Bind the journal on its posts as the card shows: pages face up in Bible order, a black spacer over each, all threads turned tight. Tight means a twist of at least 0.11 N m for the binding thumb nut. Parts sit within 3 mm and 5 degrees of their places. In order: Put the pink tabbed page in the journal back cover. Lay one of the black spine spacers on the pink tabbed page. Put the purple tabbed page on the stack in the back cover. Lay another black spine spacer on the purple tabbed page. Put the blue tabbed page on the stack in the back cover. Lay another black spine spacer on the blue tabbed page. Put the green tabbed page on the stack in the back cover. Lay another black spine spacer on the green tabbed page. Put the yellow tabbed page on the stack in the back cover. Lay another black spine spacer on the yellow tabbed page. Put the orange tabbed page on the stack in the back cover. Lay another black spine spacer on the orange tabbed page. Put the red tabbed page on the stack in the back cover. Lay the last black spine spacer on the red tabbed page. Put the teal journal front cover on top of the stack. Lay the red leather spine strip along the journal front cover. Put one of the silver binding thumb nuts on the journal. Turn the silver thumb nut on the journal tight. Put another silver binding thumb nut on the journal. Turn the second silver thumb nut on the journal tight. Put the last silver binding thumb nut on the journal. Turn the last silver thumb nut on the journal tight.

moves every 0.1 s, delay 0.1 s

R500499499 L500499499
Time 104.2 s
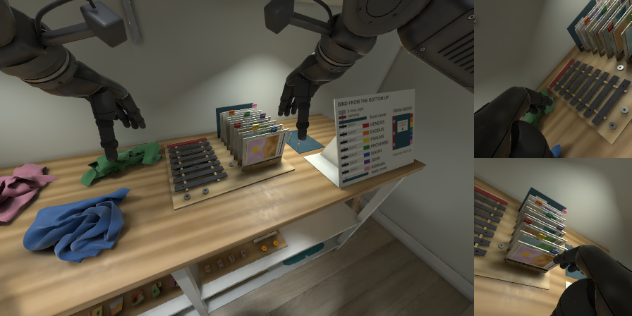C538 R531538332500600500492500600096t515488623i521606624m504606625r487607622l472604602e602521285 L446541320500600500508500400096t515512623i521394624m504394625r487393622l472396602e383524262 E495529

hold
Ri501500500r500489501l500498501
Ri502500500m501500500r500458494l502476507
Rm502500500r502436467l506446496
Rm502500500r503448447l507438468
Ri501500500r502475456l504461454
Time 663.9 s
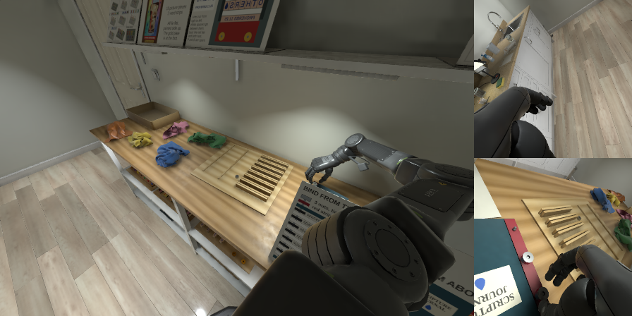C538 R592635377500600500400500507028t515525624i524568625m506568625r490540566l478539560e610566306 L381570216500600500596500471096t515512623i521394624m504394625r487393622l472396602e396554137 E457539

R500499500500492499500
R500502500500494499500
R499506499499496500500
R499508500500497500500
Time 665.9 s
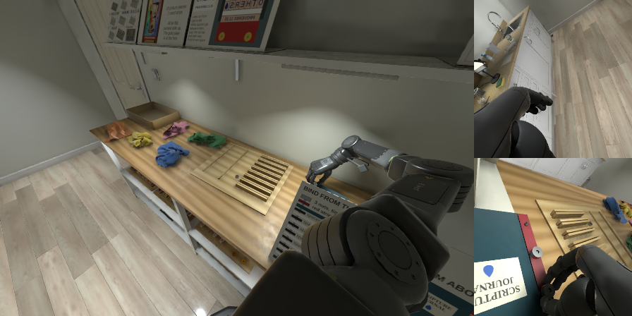C538 R592639377500600501400500497015t515532625i524562626m506561626r490540566l479539560e608566310 L381570216500600500596500471096t515512623i521394624m504394625r487393622l472396602e396554137 E457539

Rt502523491i498490496m499490495r500500497l500500497
Rt503527488i498487495m499487494
Rt503525489r500500497l501500497
Rt504525489i497486495m500487494r500500497l501501497
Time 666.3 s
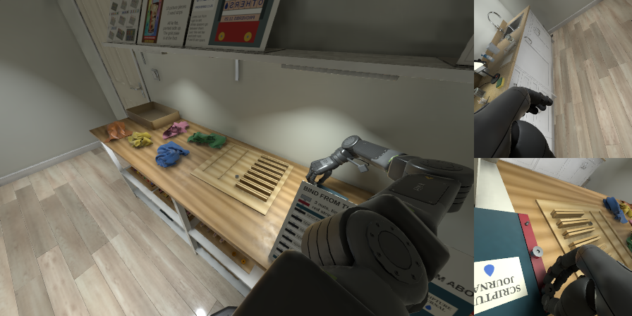C538 R592639377500600500400500497011t515535623i524561625m506560625r491540563l479539557e608566310 L381569216500600500596500471096t515512623i521394624m504394625r487393622l472396602e396554137 E457539

hold
Rr500500497l500500498
Rl500500498
Rr499500497l500500498
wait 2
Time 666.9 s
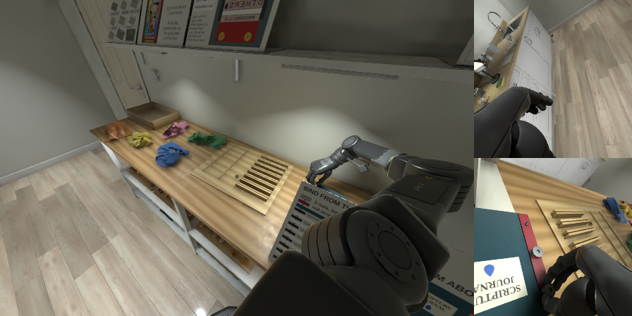C538 R592639377500600500400500497011t515535624i524561625m506560625r490540558l479540553e608566310 L381569216500600500596500471096t515512623i521394624m504394625r487393622l472396602e396554137 E457539

R499499501500503500500r500501499l500501499
R499499501500505500500
R499498500500509500500
R498498500500512500500r500501499l500501499
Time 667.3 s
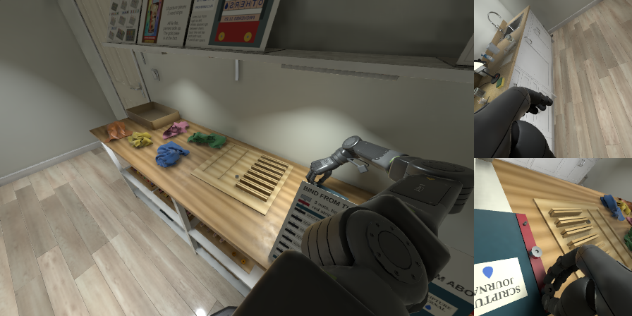C538 R592639377500600500400500503011t514535624i524561625m506560625r490541557l479541552e609567309 L381570216500600500596500471096t515512623i521394624m504394625r487393622l472396602e396554138 E457539

R498499500500515500500
R499499500500517500500
R499498501500518499500t507526489r500502499
R499499501500517499500
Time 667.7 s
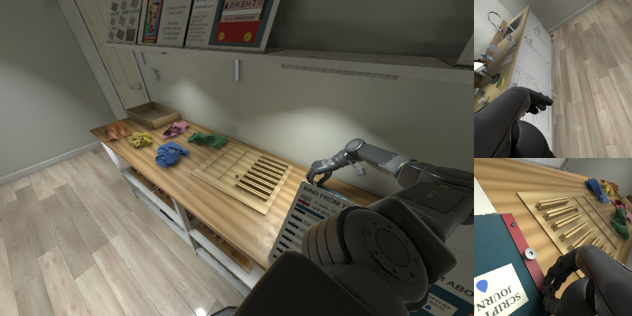C538 R592639377500600500403500522011t512535623i524561625m507561625r490542556l478542551e611567304 L381569216500600500596500471096t515512623i521394624m504394625r487393622l472396602e396554138 E457539

R499499500500517500500
R499499500500517500500
R499499500500494500500t511526489m499486493
hold
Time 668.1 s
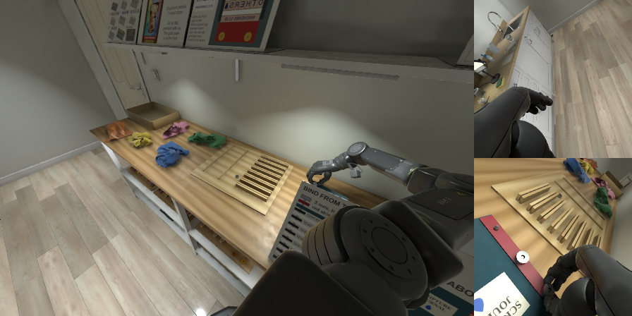C538 R592639377500600500409500542010t511535623i524561625m506559625r490543556l478542551e613566298 L381569216500600500596500471096t515512623i521394624m504394625r487393622l472396602e396554138 E457539

hold
Rm499489495
hold
R498499500500501499500
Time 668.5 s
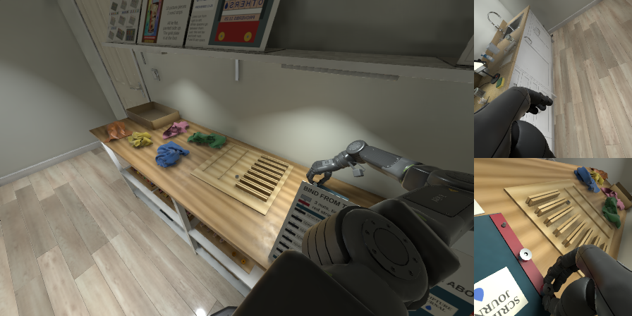C538 R592639377500600500405500531010t513535623i524561625m506558624r490543556l478542551e612567301 L381570216500600500596500471096t515512623i521394624m504394625r487393622l472396602e396554137 E457539

R498499500500503499500
R498499500500507500500
R498499499500511500500
R498499500500512500500t510526489i497485494m500491495
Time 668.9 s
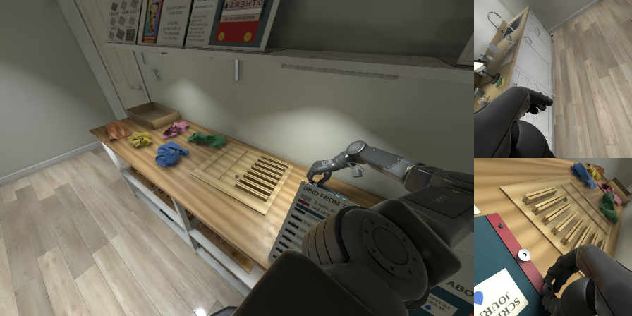C538 R592639377500600500407500537009t513535623i524561625m506557624r490543556l478542551e612567300 L381569216500600500596500471096t515512623i521394624m504394625r487393622l472396602e396554137 E457539

R499499500500498500500
hold
hold
hold
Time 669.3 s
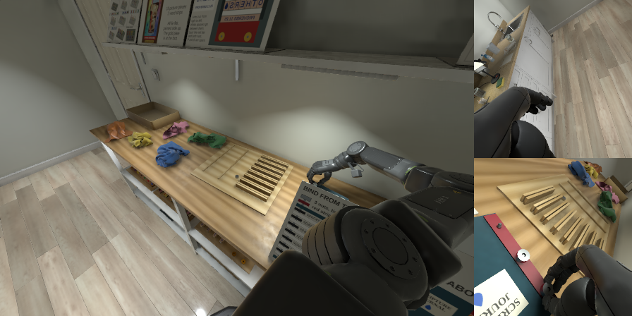C538 R592639377500600500407500537009t513535623i524562625m506557624r490543556l478542551e613567299 L381569216500600500596500471096t515512623i521394624m504394625r487393622l472396602e396554137 E457539

hold
R498499500500502500500
R498499500500504500500t511526489
R498499500500507500500
R498498500500509500500
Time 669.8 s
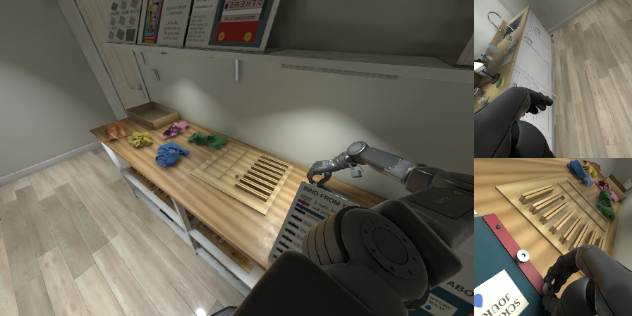C538 R592639377500600500408500539010t513535623i524562625m506557624r490543556l478542551e613567299 L381569216500600500596500471096t515512623i521394624m504394625r487393622l472396602e396554137 E457539

R498498500500510499500
R498499500500509499500
R498499500501507500500t513527489i497484494m499491496
R498498500501505500500
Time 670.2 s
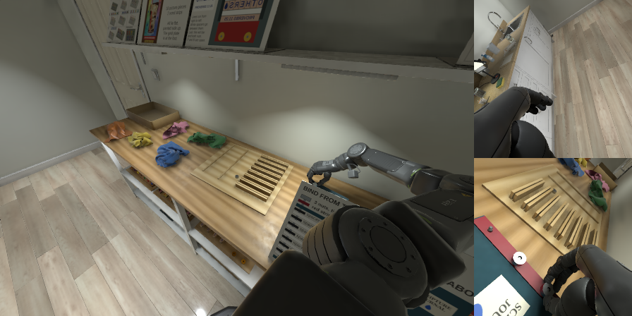C538 R592639377500600499413501550010t512535623i524561625m506557624r490543556l478542551e614566296 L381569216500600500596500471096t515512623i521394624m504394625r487393622l472396602e396554137 E457539

R499499500500498500500
Rt515527488m500492496
hold
R498499500
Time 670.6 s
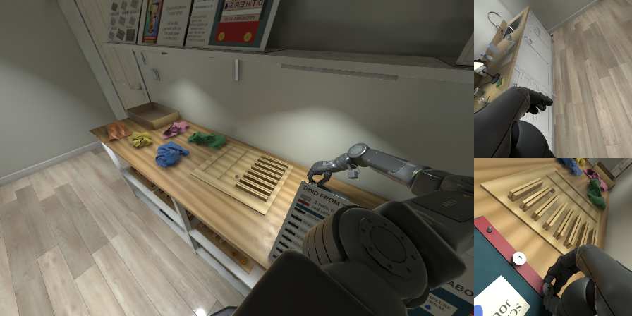C538 R592639377500600500413500549009t512535623i524562625m505556624r490543556l478542551e614566296 L381569216500600500596500471096t515512623i521394624m504394625r487393622l472396602e396554138 E457539

hold
R498499500500502499500
R498499500500504499500
R498499500500505500500
R498499500500505500500t516527488i497482493
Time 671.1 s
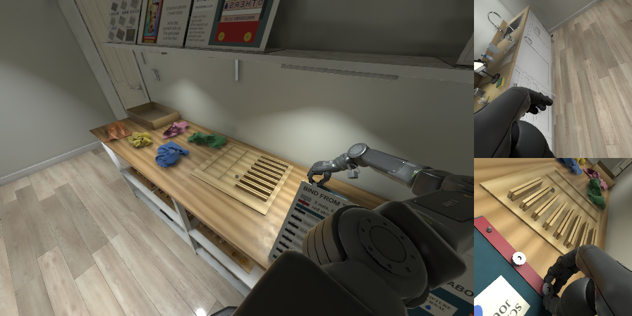C538 R592639377501600500414501551009t512535623i524562625m505557624r490543556l478542551e614565295 L381569216500600500596500471096t515512623i521394624m504394625r487393622l472396602e396554138 E457539

hold
hold
R498499500500502500500
hold
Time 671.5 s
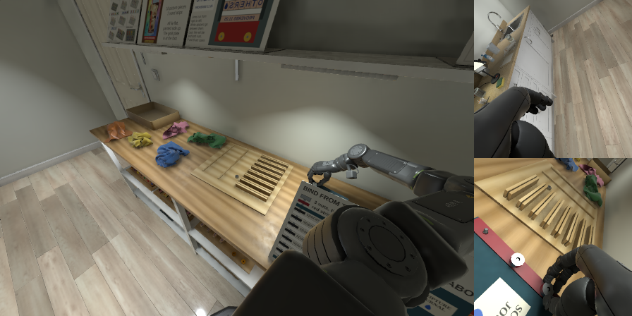C538 R592639377500600500416501554009t513535624i524562625m505557624r490543556l478542551e614565295 L381569216500600500596500471096t515512623i521394624m504394625r487393622l472396602e396554138 E457539

hold
Rt513522491i497485495m500494498
R498499500500500499500t499509497i499495498m500498499
R498499499500489499500t492500500i500501500m500501500
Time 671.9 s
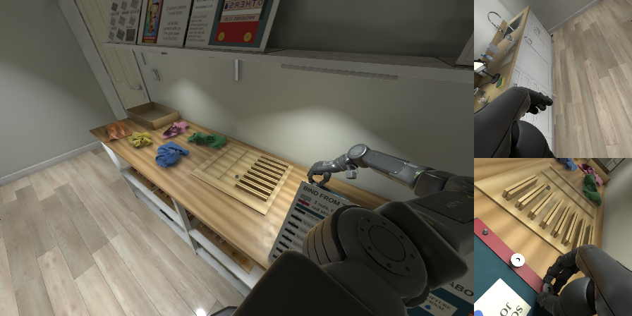C538 R592639377500600500416500555010t522534624i524561625m505557624r490543556l478542551e614565295 L381570216500600500596500471096t515512623i521394624m504394625r487393622l472396602e396554138 E457539

R498499499500477500500t492499500i500502500m500501500
R498499499500473500500t494498500i500502500m500502500
R498499499500475500500t496498499i500503500m500502500
R498499499500474500500t498495499i500505500m500506500r500499501l500500501
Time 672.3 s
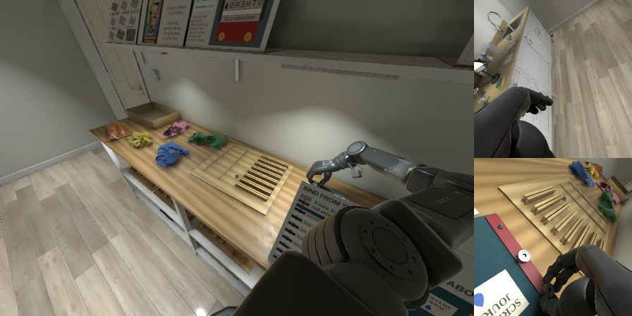C538 R592639377501600500405501533014t515532625i525563625m505558624r490543556l478542551e612567300 L381570216500600500596500471096t515512623i521394624m504394625r487393622l472396602e396554138 E457539

R498499500499473500500t501501500i499497500m502502501r500497510l501497509
R499499500499482500500t502499500m502502500
R499499501500492499500m501501501
Ri500495500
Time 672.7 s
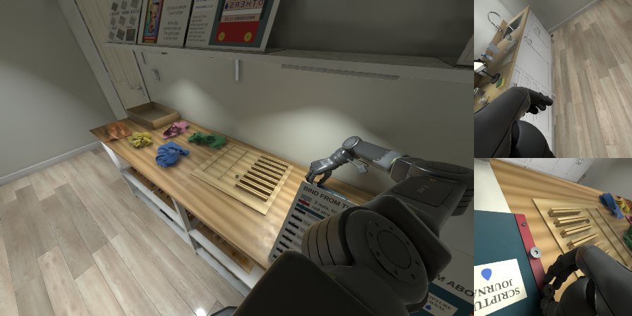C538 R592639377500600500400500500018t514530624i524563625m506562625r490540563l479539558e608566309 L381570216500600500596500471096t515512623i521394624m504394625r487393622l472396602e396554137 E457539

Rt500506499i499497499m500497499
R500499500500501500500t501517496i498493498m500492497r500500498l500501498
Rt503526491i498488495m499487495r500500497l501500497
Rt502518494i498490496m499492496
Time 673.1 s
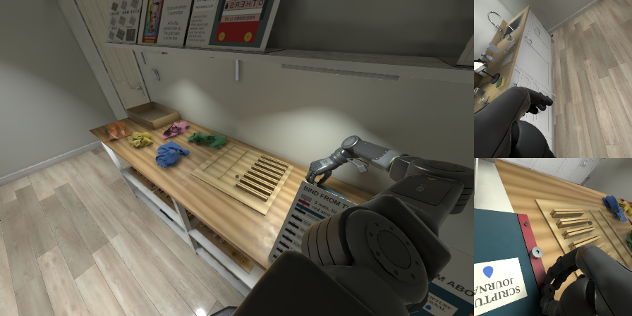C538 R592639377501600500400501499014t515533624i524562626m506561625r490540565l479539559e608566309 L381570216500600500596500471096t515512623i521394624m504394625r487393622l472396602e396554137 E457539

Rt502515494r500500497l501500497
Rt502516494m500492496r500500497
Rt503519493i498488496m500490496l500500497
Rt503522491i498487495m500489495r500500497l500500498
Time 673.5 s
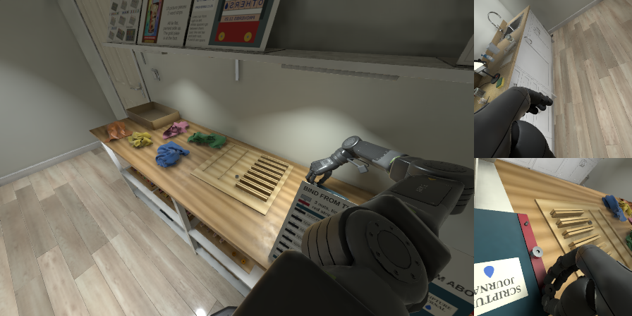C538 R592639376501600500400501499012t514534623i523561625m506561624r490540561l480539556e608566309 L381570216500600500596500471096t515512623i521394624m504394625r487393622l472396602e396554138 E457539

Rt504523491l500500498
Rr500501497l500501498
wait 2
R498499501500502500500r499501499l500501499
R498499501500504500500
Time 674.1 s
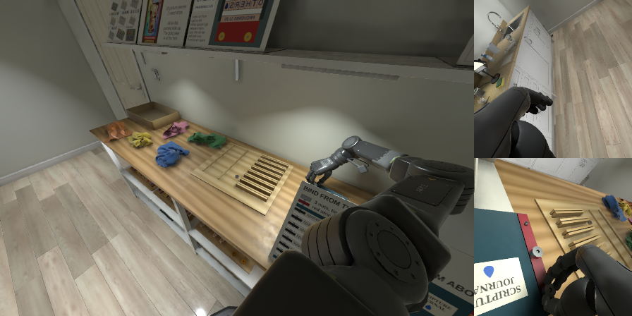C538 R592639377501600500400501499011t515535623i524561625m506561624r491541557l479540552e608566309 L381570216500600500596500471096t515512623i521394624m504394625r487393622l472396602e396554138 E457539

R498499501500506500500
R499499501500508500500t504523490r500501499l500501499
R499499501500509500500
R499499500500510500500
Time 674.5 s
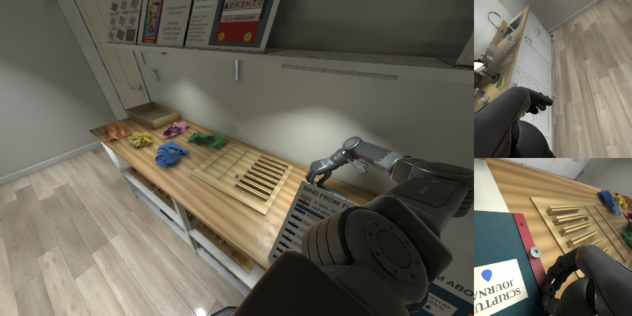C538 R592639377500600500400500506011t514535623i524561625m506561624r490542556l478541551e609567308 L381569216500600500596500471096t515512623i521394624m504394625r487393622l472396602e396554138 E457539

R499498500500509500500
R499499500500509500500
R499499501500507500500
R498499501500505500500t508523491m499488495r500501500
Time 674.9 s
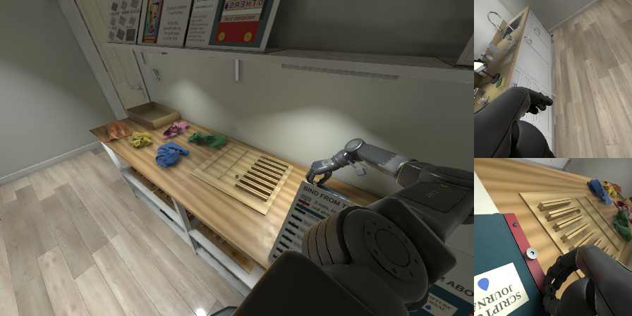C538 R592639376500600500402500519011t512535623i524561625m506561624r490542556l478542551e611567304 L381570216500600500596500471096t515512623i521394624m504394625r487393622l472396602e396554138 E457539

hold
hold
R499499500500502499500
R499499500500504499500
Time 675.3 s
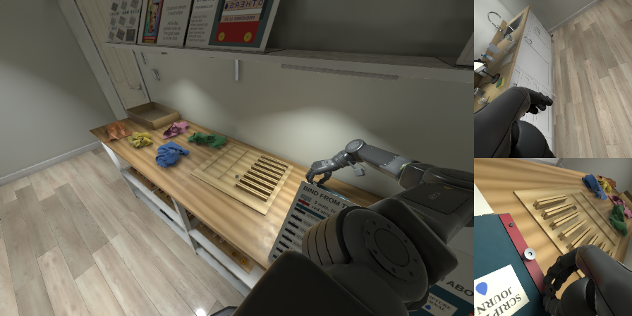C538 R592639377500600500403500523011t512534623i524560625m506561624r490543556l478542551e611567303 L381570216500600500596500471096t515512623i521394624m504394625r487393622l472396602e396554138 E457539

R499499500500506500500t509524490
R499499500500507500500
R499499500500506500500
R499499500500504500500
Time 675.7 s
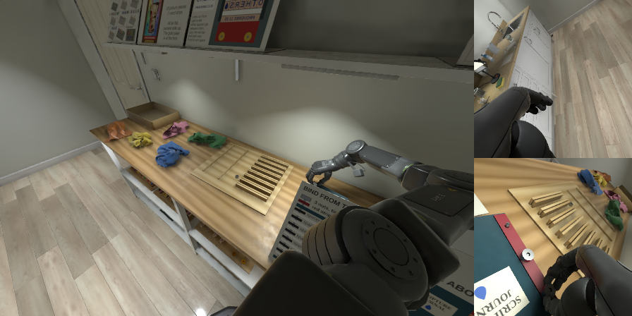C538 R592639377501600500404501529011t512534623i524560625m506561624r490543556l478542551e612567301 L381570216500600500596500471096t515512623i521394624m504394625r487393622l472396602e396554138 E457539

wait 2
Rt510524490i497487495
hold
R498499499500502499500t511529487i497484494m500487494
R498499499500504499500t511530486
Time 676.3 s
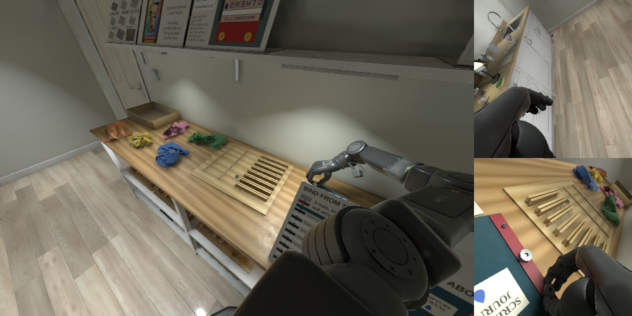C538 R592639377500600500405500533011t512535623i524561625m505560624r490543556l478542551e612567300 L381569216500600500596500471096t515512623i521394624m504394625r487393622l472396602e396554137 E457539

R498499499500506500500
R498499499500509500500i496483493m499487493
R498499499500510500500t512530486
R498498500500510500500t512529486
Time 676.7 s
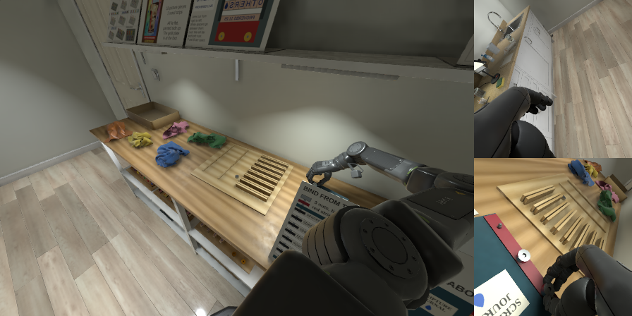C538 R592639376501600500408501540010t512535623i525561625m506559624r490543556l478542551e613566298 L381569216500600500596500471096t515512623i521394624m504394625r487393622l472396602e396554137 E457539

R499498500500509500500
R498498501500507500500
R498499501500505500500
hold
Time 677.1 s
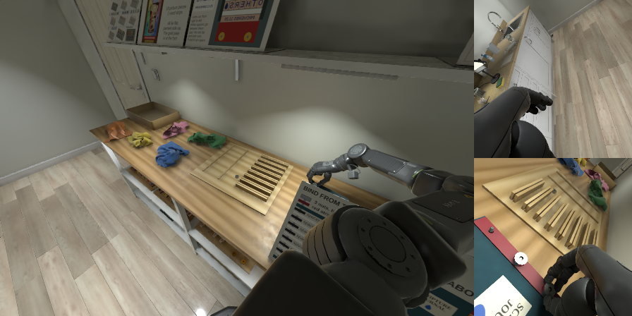C538 R592639376500600499413501550010t512535623i524561625m504559624r490543556l478542551e614566296 L381569216500600500596500471096t515512623i521394624m504394625r487393622l472396602e396554138 E457539

hold
R499498500500502499500t504522490i498487495m501491496
R499498501500500499500t501508498i499495499m501497499
R499499501500488500500t500499500i500501500m500501500
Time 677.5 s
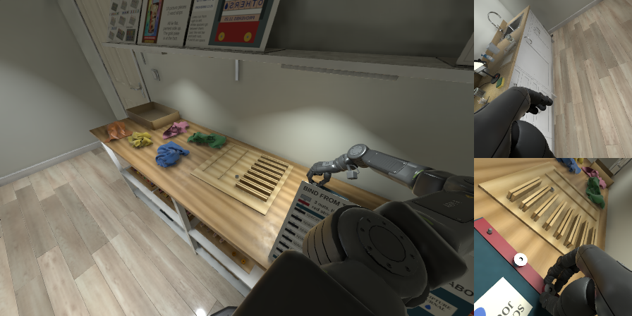C538 R592639376501600499415501552009t519536623i523561625m504559624r490543556l478542551e614565295 L381570216500600500596500471096t515512623i521394624m504394625r487393622l472396602e396554138 E457539

R498499501500476500500t500499500
R498499501500475500500t500498500i500502500m499502500
R498499501500479500500t499498500i500502500m500502500
R499499501500478500500t499497500i500504500m500504500
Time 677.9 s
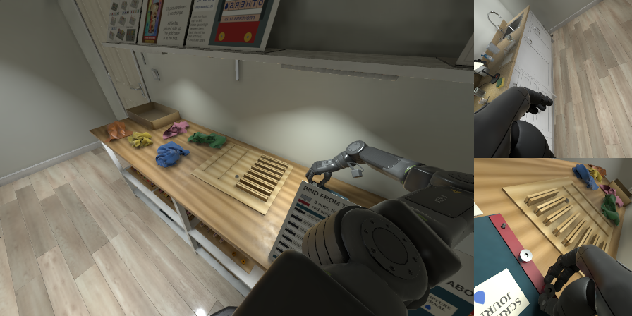C538 R592639377501600500405501530014t519533624i524563625m504560624r490543556l478542551e612567301 L381570216500600500596500471096t515512623i521394624m504394625r487393622l472396602e396554138 E457539

R499499500500474500500t496497501i500498500m503500501r500497510l501497509
R498499500500481500500t496498501i500496500m502498501
Ri500496500
R499499500i500501500m500496500
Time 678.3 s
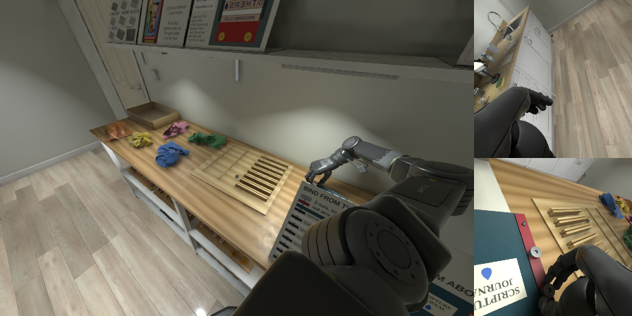C538 R592639377500600500400500500019t516529624i524563625m506562625r490540563l479539557e608566309 L381570216500600500596500471096t515512623i521394624m504394625r487393622l472396602e396554137 E457539

Ri500501500m500495500
Rm500498500
Rt501513497i499494499m500495498r500500499l500501499
Rt502524491i498488496m500490494r500500497l500500498
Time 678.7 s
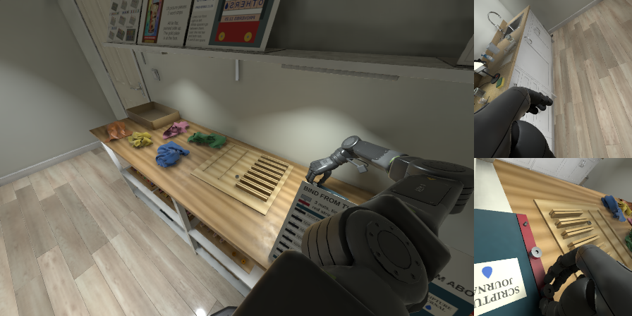C538 R592639377500600500400500499018t515529625i524563625m506559626r490540566l479539560e608566310 L381570216500600500596500471096t515512623i521394624m504394625r487393622l472396602e396554137 E457539

Rt503532486i498484494m499486492l501500497
Rt502522492i498488496m499489495r500500497l501500497
Rt502519493i498489496m499490495r500500497
Rt503518493r500500497l501500497
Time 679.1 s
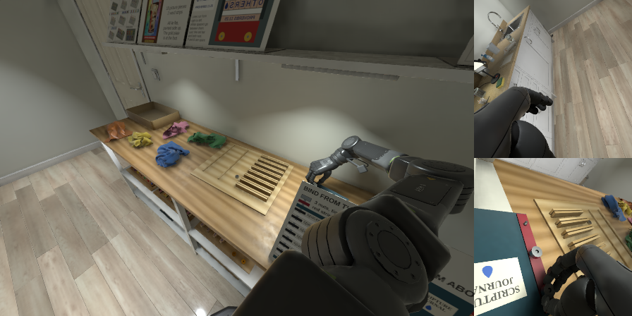C538 R592639377500600500400500499011t515534623i524561625m505558625r490540563l479539557e608566309 L381569216500600500596500471096t515512623i521394624m504394625r487393622l472396602e396554137 E457539

Rt503519493r500500497l500500498
hold
Rm500491496r500501497l500501498
hold
hold
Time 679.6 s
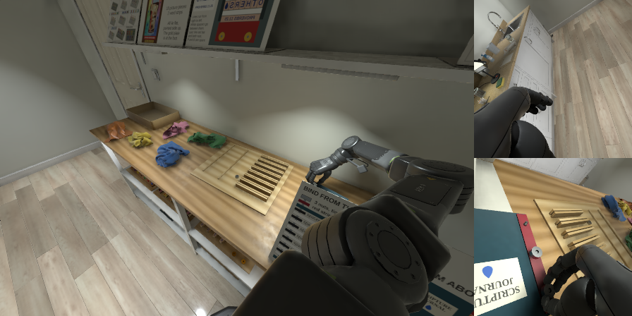C538 R592639377500600500400500499011t515533624i524561625m505558625r491540559l479539554e608566309 L381570216500600500596500471096t515512623i521394624m504394625r487393622l472396602e396554137 E457539

Rr499501499l500501499
hold
R499500500
Rr500501499l500501499
hold
Rr500501499
Rr500501499
hold
R500499500500501499500t504519493
R500499500500503499500
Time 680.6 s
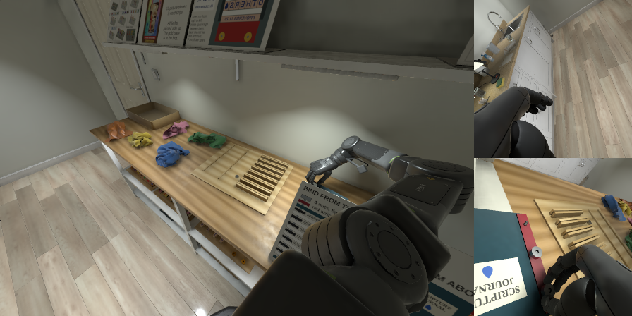C538 R592639377500600500400500499011t515533624i524561625m505559625r490543556l478542551e608566310 L381570216500600500596500471096t515512623i521394624m504394625r487393622l472396602e396554137 E457539

R500499500500506500500
R499500500500510500500t504522492i498487496m500489495
R499500500500512500500t504525490i498486495m500488494
R499499499500512500500t505528488i497485494m500486493
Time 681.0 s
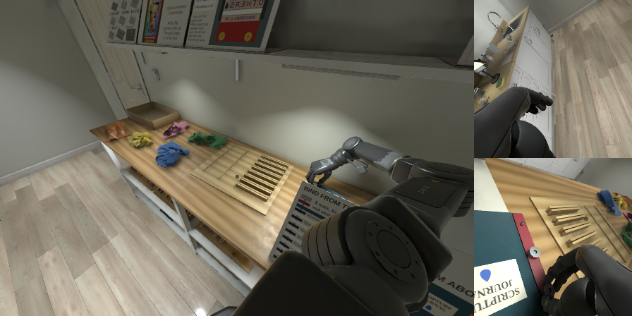C538 R592639377501600500400500507011t514533624i524561625m506559625r490543556l478542551e609567307 L381570216500600500596500471096t515512623i521394624m504394625r487393622l472396602e396554137 E457539

R500499500500512500500
R500500500500512500500t507528488
R499499500500510500500
R499499500500507499500
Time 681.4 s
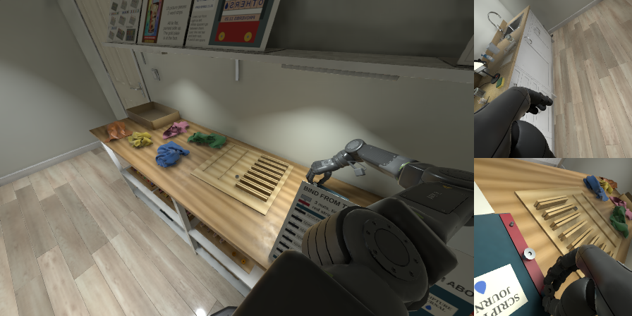C538 R592640377500600500403500523011t512534623i523560625m508559625r490543556l478542551e611567303 L381570216500600500596500471096t515512623i521394624m504394625r487393622l472396602e396554137 E457539

R499500500500504499500t509528488
hold
Rt510529487
hold
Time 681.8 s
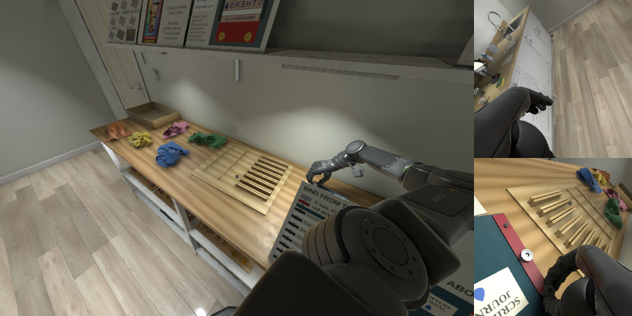C538 R592640377501600500404501530011t512534623i523560624m508559625r490543556l478542551e612566301 L381570216500600500596500471096t515512623i521394624m504394625r487393622l472396602e396554138 E457539

hold
R499499500500502500500t512533484i497484494m497482491
R499499500500505500500t512534483i497483493m497482490
R499499500500507500500t513534483
R498499500500508500500i497480491m503493496
R498499500500507500500i497479491m504496499
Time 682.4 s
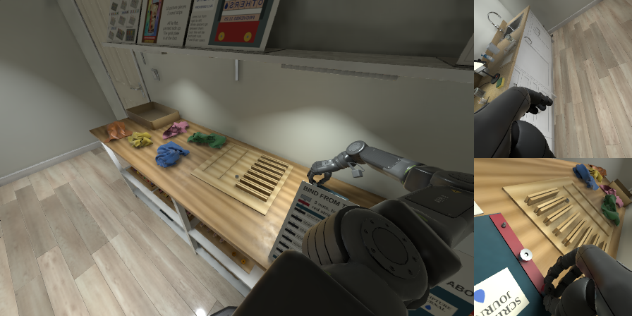C538 R592639377501600500406501535006t512536623i523561625m502551621r490543556l478542551e613566300 L381569216500600500596500471096t515512623i521394624m504394625r487393622l472396602e396554137 E457539

R497499500500505500500m502500501
R497500500t511530484i496476490m501498499
hold
hold
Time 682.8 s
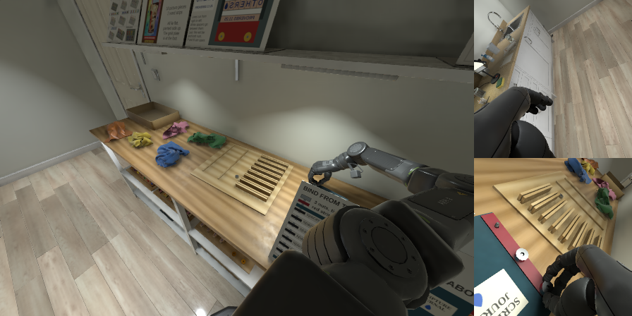C538 R592639377501600500409500541002t514537622i527562625m506547619r490543556l478542551e613566298 L381570216500600500596500471096t515512623i521394624m504394625r487393622l472396602e396554138 E457539

Rt510533484i488474489m499493498
hold
Rt506517493i492485495m499497499
Rt501500499i502498499m500502499
